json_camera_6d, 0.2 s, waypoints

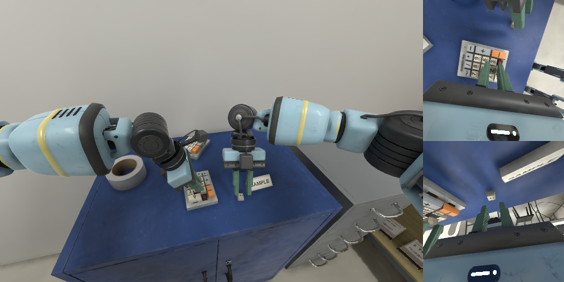R 90 143 453, 1 99 13, 100 -2 3, 25. L -40 123 446, 39 65 65, 26 60 -76, 17. Base. Camera 435, 0 -79 -62
{"right": {"position": [0.090, 0.143, 0.453], "rotation": [-0.033, -0.133, 0.991, 0.999, -0.019, 0.031], "gripper": 0.025}, "left": {"position": [-0.040, 0.123, 0.446], "rotation": [0.885, -0.461, -0.066, 0.256, 0.600, -0.758], "gripper": 0.017}, "base": [0.000, 0.000, 0.000]}

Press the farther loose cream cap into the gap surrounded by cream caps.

{"right": {"position": [0.090, 0.143, 0.453], "rotation": [-0.033, -0.132, 0.991, 0.999, -0.018, 0.031], "gripper": 0.025}, "left": {"position": [-0.040, 0.125, 0.446], "rotation": [0.884, -0.463, -0.064, 0.258, 0.598, -0.759], "gripper": 0.015}, "base": [0.000, 0.000, 0.000]}
